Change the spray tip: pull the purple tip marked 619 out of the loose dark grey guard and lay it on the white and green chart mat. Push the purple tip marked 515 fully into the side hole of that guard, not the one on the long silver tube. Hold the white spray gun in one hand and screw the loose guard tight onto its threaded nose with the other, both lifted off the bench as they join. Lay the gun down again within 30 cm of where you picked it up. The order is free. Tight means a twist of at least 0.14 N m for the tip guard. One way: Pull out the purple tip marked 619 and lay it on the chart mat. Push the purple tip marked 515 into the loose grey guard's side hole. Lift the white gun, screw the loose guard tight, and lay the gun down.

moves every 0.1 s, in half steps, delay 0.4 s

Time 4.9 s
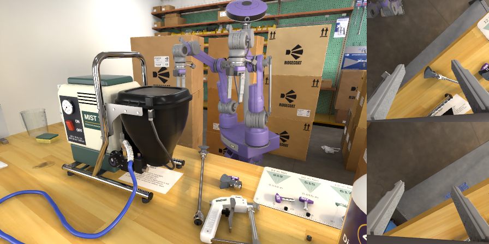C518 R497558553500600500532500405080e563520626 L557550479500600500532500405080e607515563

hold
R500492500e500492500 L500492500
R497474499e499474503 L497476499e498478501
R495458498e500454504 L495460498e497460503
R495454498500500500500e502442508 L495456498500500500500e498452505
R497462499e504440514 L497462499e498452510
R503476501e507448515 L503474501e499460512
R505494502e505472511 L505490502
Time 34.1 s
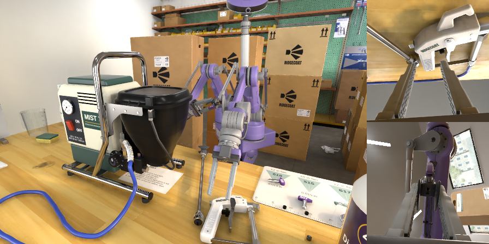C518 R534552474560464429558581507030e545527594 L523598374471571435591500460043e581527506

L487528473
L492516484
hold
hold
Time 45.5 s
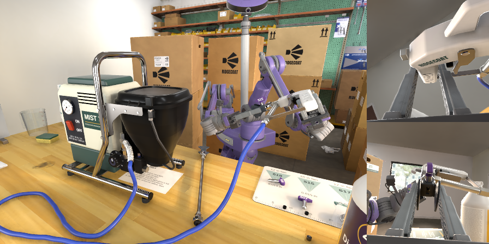C518 R573549434569454444441509420030e556556567 L590532398440441447420547537032e610515514

R500500500571454443500 L499492503494504505500
R499500503566456447500 L499492503494504505500
R495502504553466458500 L499492503494502505500
R495502504538476472500 L500492500495502504500
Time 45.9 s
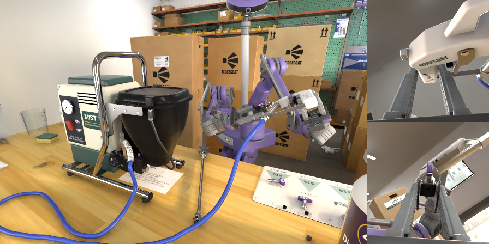C518 R573549433570454445489569429030e557558566 L590531398441436452420546538032e611518511

R495502503518488487500
R495502504505496496500 L502494499
hold
R495500504
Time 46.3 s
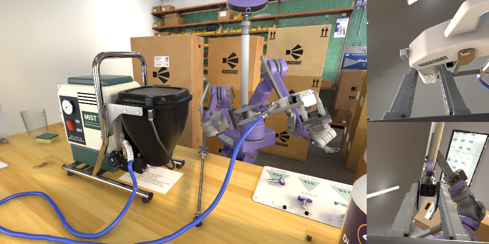C518 R573549433570454445534589468030e557559566 L590531398441432456419545538032e611519508

R495500504501500502513
hold
hold
hold
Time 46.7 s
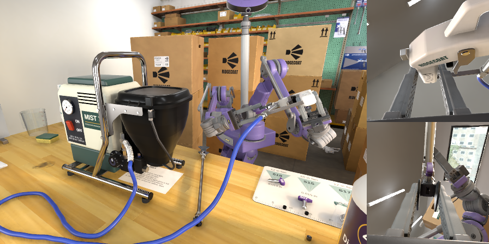C518 R573550433570454445539589474030e557559566 L589531398441432457419545538032e611520508

R499500503
R492506510
R483512516 L500494500502500504500
R477514522496502502500
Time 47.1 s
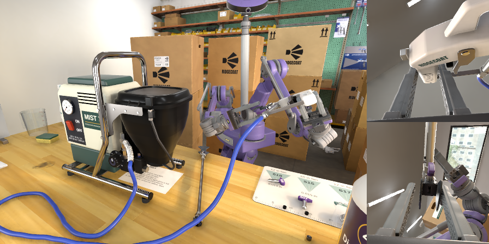C518 R572550433570454445538589475043e556559566 L590530398441432457420546537032e611520508

R475514523491506504500
R479512516480514514500
R489508510466522527500
R495502504449534541500
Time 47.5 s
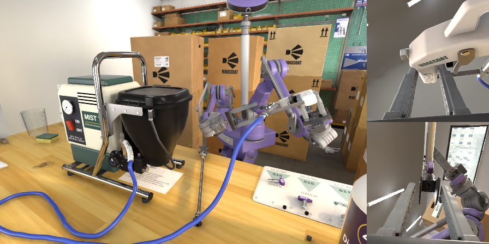C518 R570552436570454445538589474043e555558567 L590530398441432457419546538032e611520508

R499500503436544552500
R499500503431546556500
R499500503429546557500
R499498503427548556500
